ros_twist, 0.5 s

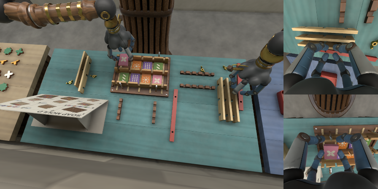R 333 -80 925, 1 8 -100, 71 70 7, 66, tips 0 -39 178, 38 0 177, 3 46 179, -44 -3 179. L 488 535 900, 21 0 -98, -69 -70 -15, 27, tips 0 23 179, 23 0 179, 0 -23 179, -23 0 179. Base. Camera 804 115 1604, -32 -9 -94, -11 99 -6

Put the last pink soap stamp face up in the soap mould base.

right_twist: {linear: {x: 0.000, y: -0.001, z: -0.044}, angular: {x: 0.00, y: -0.05, z: 0.07}}
right_gripper: {position: 0.051}
right_thumb: {thumb_x: 0.000, thumb_y: 0.000, thumb_z: 0.000}
right_index: {index_x: 0.000, index_y: 0.000, index_z: 0.000}
right_middle: {middle_x: 0.000, middle_y: 0.000, middle_z: 0.000}
right_ring: {ring_x: 0.000, ring_y: 0.000, ring_z: 0.000}
left_twist: {linear: {x: 0.000, y: 0.000, z: 0.000}, angular: {x: 0.00, y: 0.00, z: 0.00}}
left_gripper: {position: 0.027}
left_thumb: {thumb_x: 0.000, thumb_y: 0.000, thumb_z: 0.000}
left_index: {index_x: 0.000, index_y: 0.000, index_z: 0.000}
left_middle: {middle_x: 0.000, middle_y: 0.000, middle_z: 0.000}
left_ring: {ring_x: 0.000, ring_y: 0.000, ring_z: 0.000}
cmd_vel: {linear: {x: 0.000, y: 0.000}, angular: {z: 0.000}}
